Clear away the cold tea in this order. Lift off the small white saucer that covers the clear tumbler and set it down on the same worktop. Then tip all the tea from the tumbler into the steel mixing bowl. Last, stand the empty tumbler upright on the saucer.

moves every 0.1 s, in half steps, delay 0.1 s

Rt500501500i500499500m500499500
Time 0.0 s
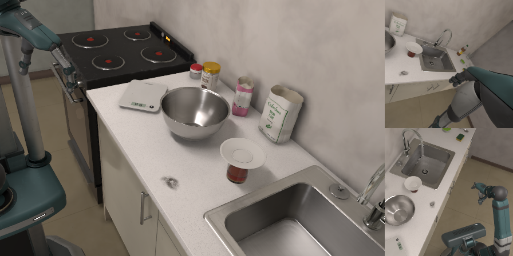C537 R435595404500600500594500466096t515488623i521606624m504606625e353611429

R503502500503502500500t500512501i500488501m500488500
R510508502504506499500t500511501i500487501
R521516505511512497500t500514501i500487501m500488500
R531526509518518496500t500513500i500488500m500488500
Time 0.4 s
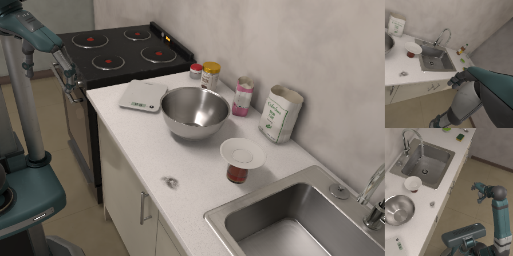C537 R436596404501600503593500464081t515498624i521594625m504596625e353611429

R542534512523524495500t500513500i500489500m500488500
R548538512524528493500t500512500i500490500m500488500
R549538514526530492500t500512500i500489500m500488500
R549540514526530492500t500510500i500488500m500488500
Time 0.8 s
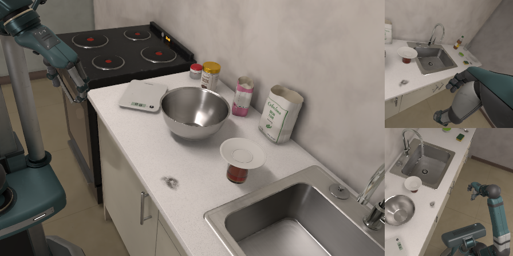C537 R446603408507598520584505446050t515514625i521579626m504580625e352611428

R549540514526530492500t500509500i500493500m500489500
R549540514526530492500t500502500i500494500m500495500
R549540517527528494500t500503500m500497500
R548540515526528495500t500499500
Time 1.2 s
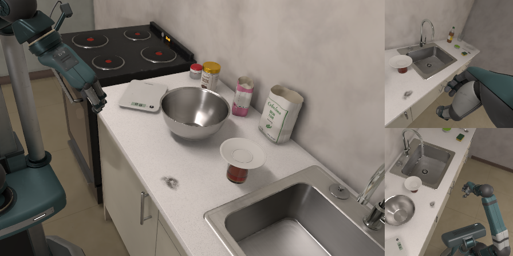C537 R456611411517593534573511432034t515521625i521571626m504571625e352611428

R548540515526530495500t500508499i500494499m500496499
R548542515526530492500t500501500i500499500m500499500
R548542515526530492500t500502500i500501500
R548540515527530494500
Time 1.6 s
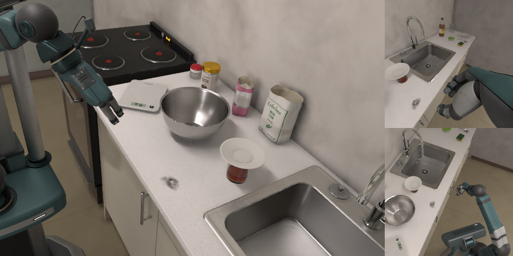C537 R467620415530583547556524421028t515525624i521568625m504569625e354611426

R549540514526530495500
R549542517526530495500
R548542515526530495500
R546542517526530495500
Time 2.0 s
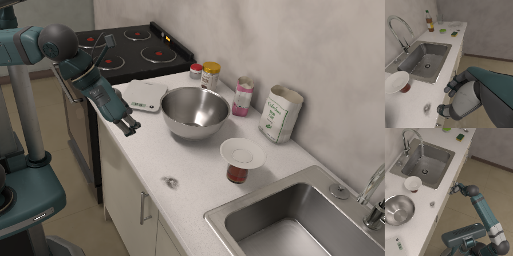C537 R478628418544572553539538416030t515524624i521569626m504569625e357610425

R548540518526530495500
R549542517527530496500
R549542517527530496500
R546542517527528496500
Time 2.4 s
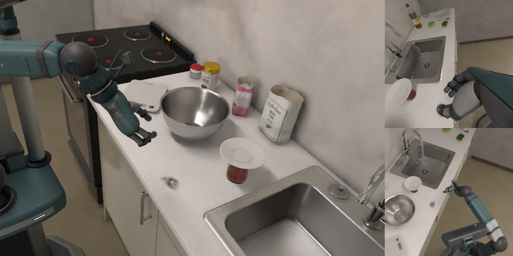C537 R487635422555562556525551418030t515524624i521569626m504569625e361610424

R548540518527528496500
R548542518527528496500
R549542517528530498500
R548540518528530498500
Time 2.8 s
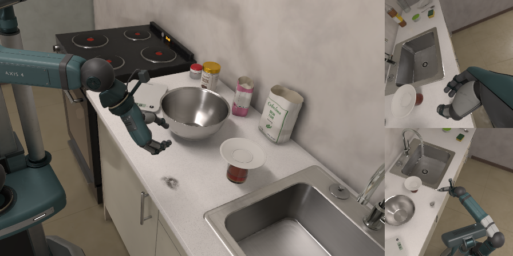C537 R498644425568550553510566425030t515524624i521569626m504569625e368610424

R548540518527528499500
R548542518527528499500
R548542518527528496500
R548540518527530496500
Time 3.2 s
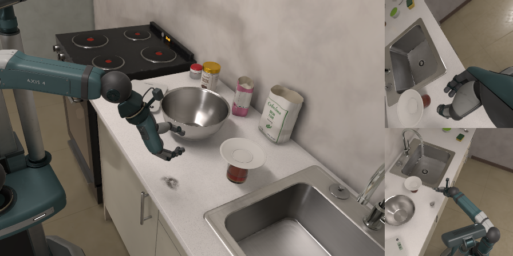C537 R510653429580538545495581441030t515524624i521569626m504569625e378610424

R548540521528530498500
R548540521527528499500
R549540519527528499500
R549542519527528499500
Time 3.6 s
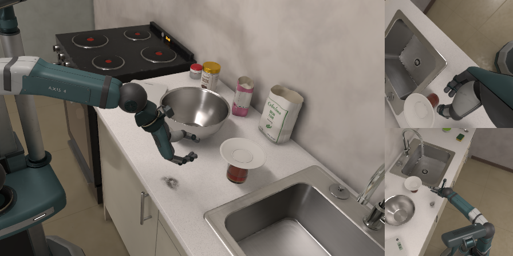C537 R520661433589530534485591460030t515524624i521569626m504569625e388612425

R546540519527528496500
R543536516526526498500
R535528513520520498500
R524520510513514499500
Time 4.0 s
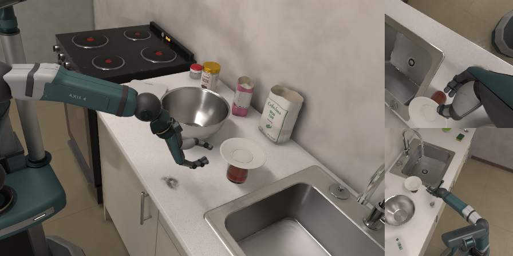C537 R530668436595523522481596480030t515524624i521569626m504569625e397615426

R511510506507508499500
R503502503
R501500501500500500500
R500500500
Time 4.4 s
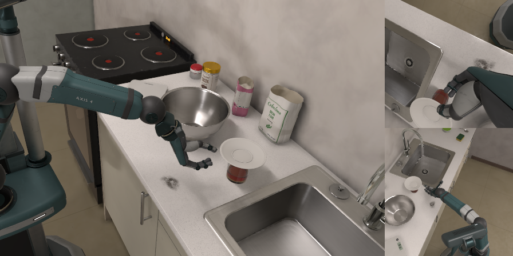C537 R531669437595522520481597484030t515524624i521569626m504569625e399615427

hold
R504502502
R511506503
R527516508
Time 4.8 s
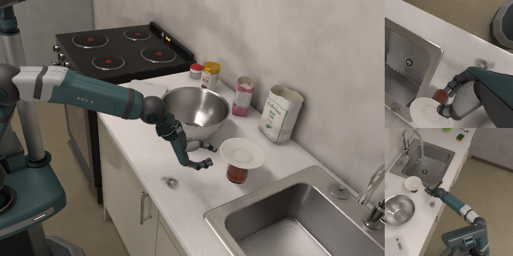C537 R532670437595522520481597483030t515524624i521569626m504569625e400616427

R541524514500498500500t500501500i500498500m500499500
R548526518t500505500i500494500m500495500
R543522519500498500500
R532514516t500505500i500495500m500495500
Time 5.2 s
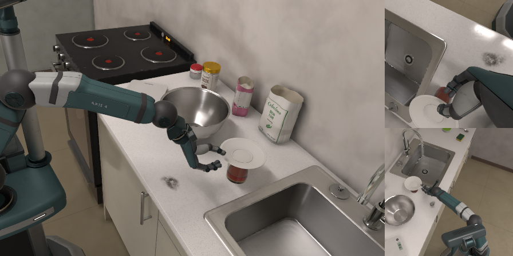C537 R540674440595523521481597483024t515527624i521566626m504566625e407619428

R522510512500498500500t500504499i500496499m500498499
R513506507t501514496i500490497m500495498
Rt500504499i500496499m500498499
Rt501510497i500493498m500496499
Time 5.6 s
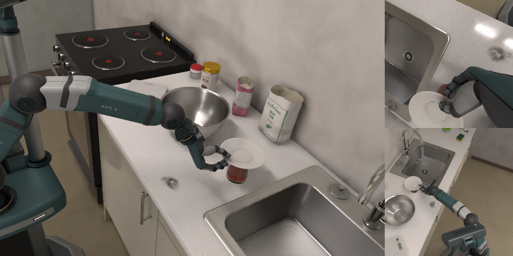C537 R545676442595523522481597483007t516537622i521557624m504561624e413622429

Rt499493502i500500501m500498501
Ri500500501m500497501
Rt499492502i500500502m500497501
Ri500498501m500496501
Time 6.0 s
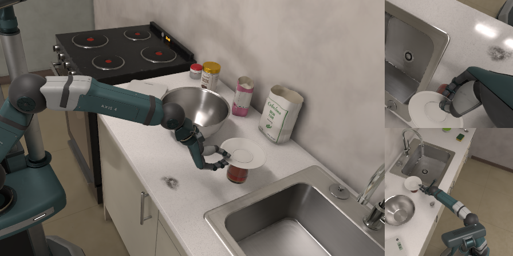C537 R544676442595523522481597483010t515532624i521557625m504559625e413622429

Ri500496500m500496500
Ri500494500m500495500
Rt500502500i500497500m500499500
Rt502515496i499492496m500496498
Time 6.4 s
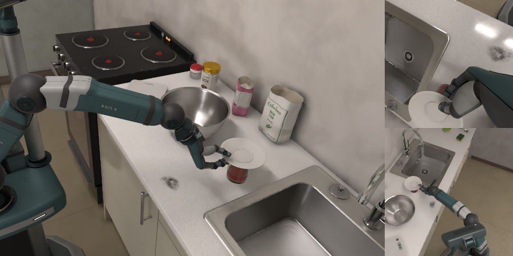C537 R544676442595523522481597483008t515530624i521552626m504553625e413622429

Rt503528489i498484491m500492495
Rt505535483i498479488m501489494
Rt504530485
Rt503530485m501490495
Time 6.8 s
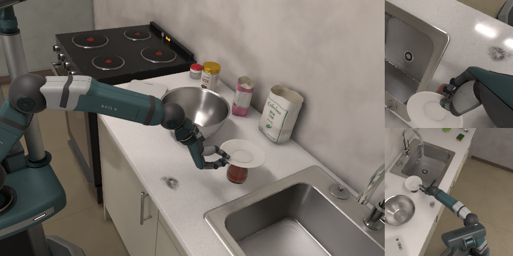C537 R544676442595523522481597483000t516539622i522549624m505551624e413622429

Ri497479488
hold
hold
hold
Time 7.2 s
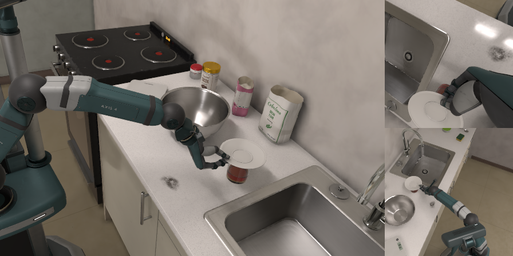C537 R544676442595523522480597483000t516539623i521549624m506550624e413622429

hold
R499496501
hold
hold
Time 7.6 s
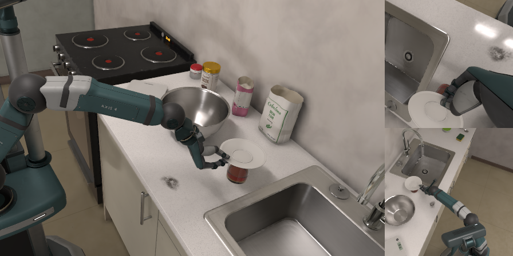C537 R544676442595523522480597483000t515539623i520549624m506550624e413622429

hold
R499492501500500494500
R499482501502500490500
R499462501502500487500
R500448500502500487500
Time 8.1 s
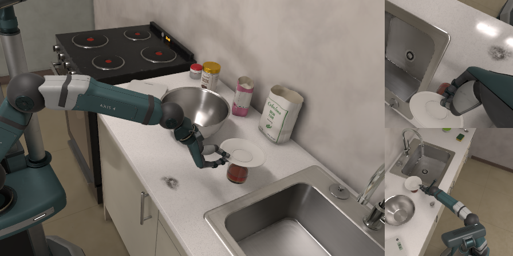C537 R544674442596519522484597484000t515539623i520549624m506551624e411621429

R500448500t505531484
R499460499500500494500
R500480500
R499492501
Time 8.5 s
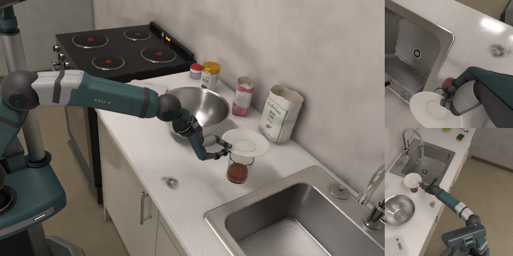C537 R544665442596514522489598484000t515539623i520549624m506551624e409620428

hold
hold
R487498498
R472496497500500500500
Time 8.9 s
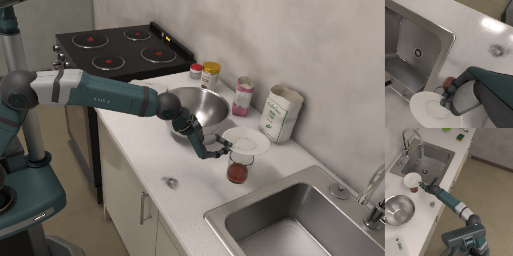C537 R544664442596514522490598484000t515539623i520549624m506551624e408619428

R446492490500500503500
R425492489501502504500
R407494487500502506500
R398500489500500508500
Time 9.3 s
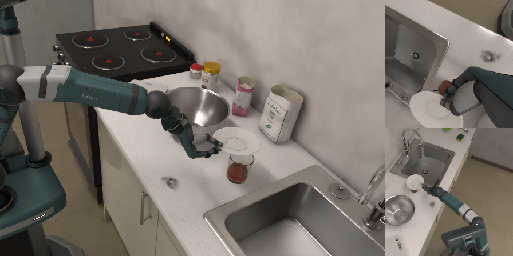C537 R535663440596516522488598484000t515539623i520549624m506551624e399615427

R398516495498498513500
R407534504498496516500
R435550516497494520500
R464560523498494524500
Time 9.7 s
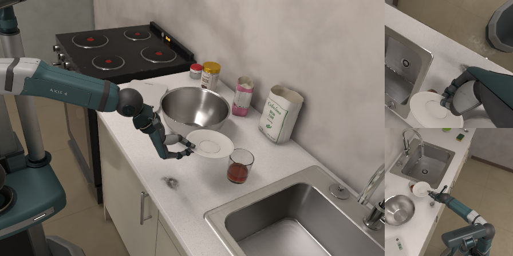C537 R514666439595523523481597483000t515539623i520549624m506551624e383611425

R490574521497496525500
R501578516497496523500
R503568511498498516500
R501554507500498508500
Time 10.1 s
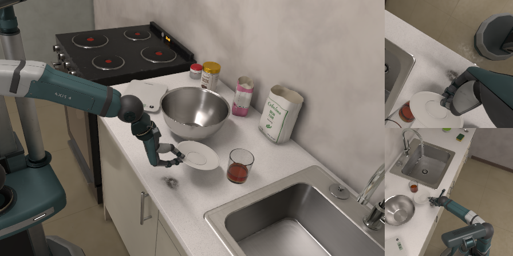C537 R510681442589539525466592479000t515539623i520549624m506551624e387612426

R499538501500500503500t506531484i498480489m499489494
R497528500500500503500
R497518500
R499514501
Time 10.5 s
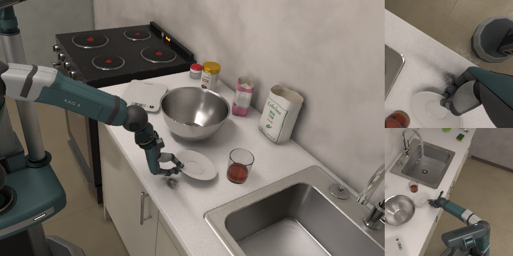C537 R510691443587543525461590479000t516539623i521549624m505551624e392613427

R500508500500500500500
hold
hold
hold
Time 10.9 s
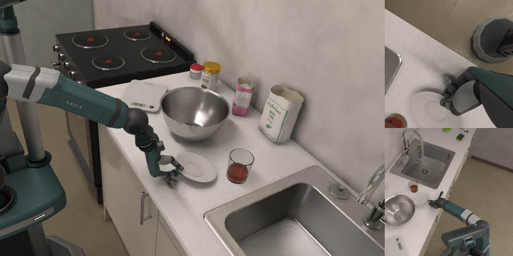C537 R510693443586544525461589479000t516539623i521549624m505550624e393613427

R499500501498500504500t503516493i498490495m500495497
R500500500498500510500t500501500i500499500m500499500
R501502499497500520500t500498500i501502500m500502500
R504502499495500527500t500496500i501504500m500504500
R504506499495502532500t500493500i501511500m500511500
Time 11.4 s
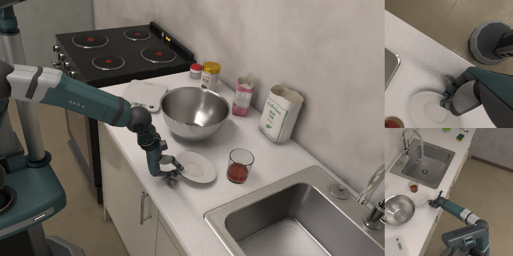C537 R510693443582553524452585477000t516536623i522551624m505552624e397615428

R506506497495502535500t500492501i500512501m499512501
R504506496495502535500t500496501i500509501m499512501
R503508494495500532500m499508501
R500506494497500525500m499502500
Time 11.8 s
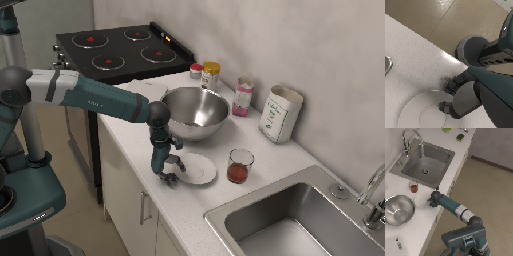C537 R510695442566572521433570475019t515530624i522563625m504566625e409620430

R497504494497500517500i499500500m500498500
R492504494500502508500
R486502494m500498500
R482498493
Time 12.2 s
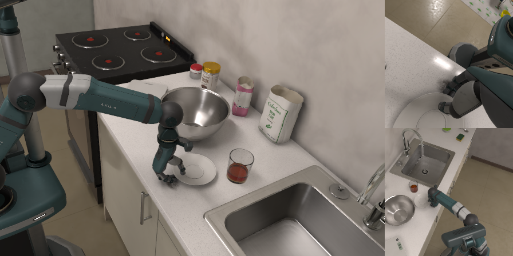C537 R509697441558579520425562474018t516530624i521563625m504564625e411621430

R479494492502500496500
R476484492500498489500
R473474492502496482500
R476458492502488479500
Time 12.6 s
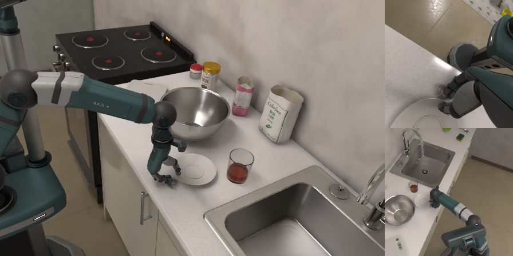C537 R505695440561577520428564474018t516530624i521563625m504564625e406619429

R479448495499480476500
R483444497499476476500
R486448497496476479500
R492462497496482484500
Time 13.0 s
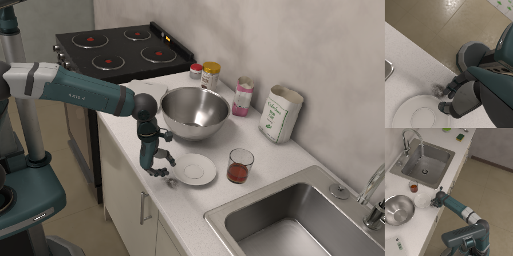C537 R501684439571564530445576465018t516530624i521563625m504564625e390612426

R496476498499488490500
hold
hold
R500500500500500500500
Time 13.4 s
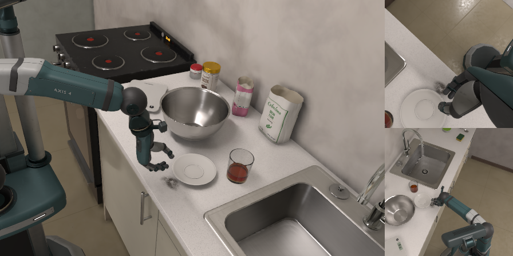C537 R500679439572560534453579461018t516530624i521563625m504564625e387612426

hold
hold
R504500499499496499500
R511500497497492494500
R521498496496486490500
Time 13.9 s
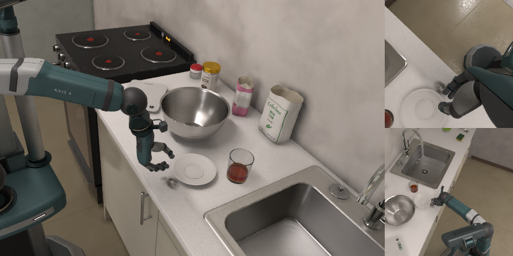C537 R501679439572559535455579459018t516530624i521563625m504564625e387612426

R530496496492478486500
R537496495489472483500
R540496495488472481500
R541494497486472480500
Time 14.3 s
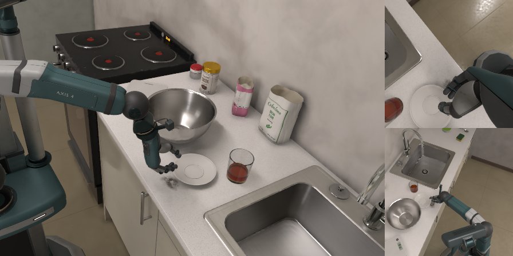C537 R508678438571554545473580447018t516530624i521563625m504564625e389612425

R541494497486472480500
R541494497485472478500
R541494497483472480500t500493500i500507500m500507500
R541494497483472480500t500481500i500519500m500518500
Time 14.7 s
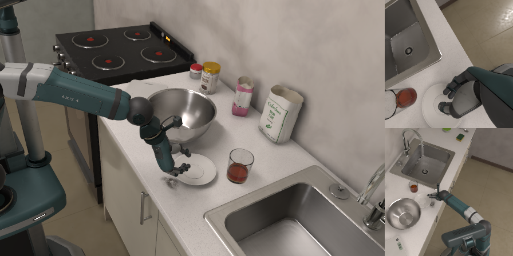C537 R515677439569550553493577436018t516530624i521563625m504564625e391613425

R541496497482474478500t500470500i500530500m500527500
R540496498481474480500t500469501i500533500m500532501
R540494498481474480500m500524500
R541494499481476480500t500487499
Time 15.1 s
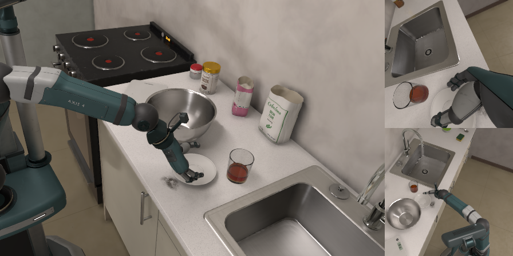C537 R525676439564548560519565427090t515495625i521601626m504599626e397614425

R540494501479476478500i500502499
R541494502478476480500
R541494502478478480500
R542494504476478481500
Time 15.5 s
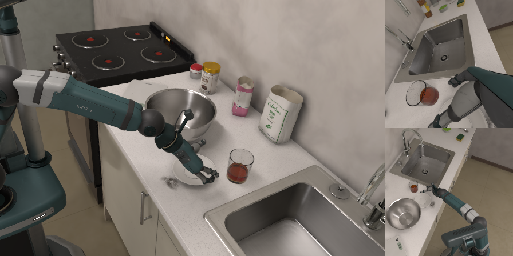C537 R533675439561549563541549423096t515491624i521599626m504603625e402616425

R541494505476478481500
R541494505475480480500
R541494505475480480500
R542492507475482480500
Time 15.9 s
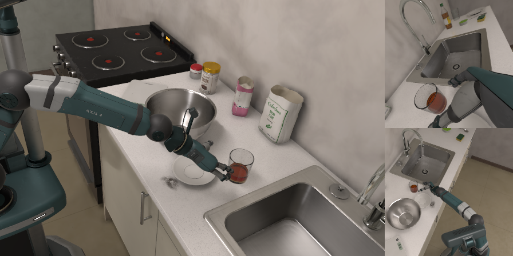C537 R542674440558552563558528423096t515490624i521599626m504603625e407619425

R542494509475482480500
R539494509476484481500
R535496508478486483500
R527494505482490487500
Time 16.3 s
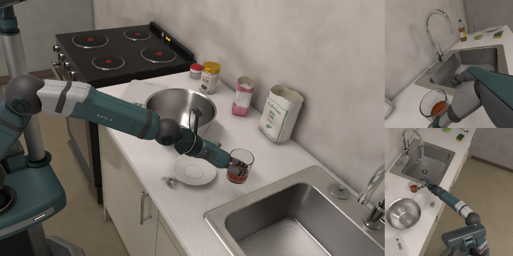C537 R550673442558555560569506428096t515490624i521599626m504603625e413622426

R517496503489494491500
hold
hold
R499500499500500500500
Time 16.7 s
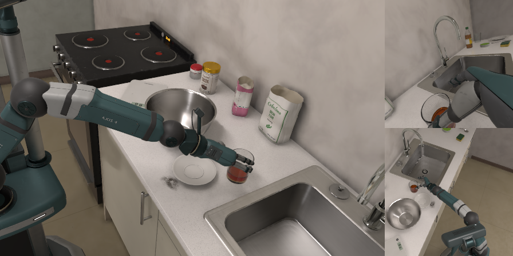C537 R552672442558556559571500430096t515490624i521599626m504603625e415623426

hold
R500502500
R504510504
R510522510500498500500
R519542520
R526558527500496500500
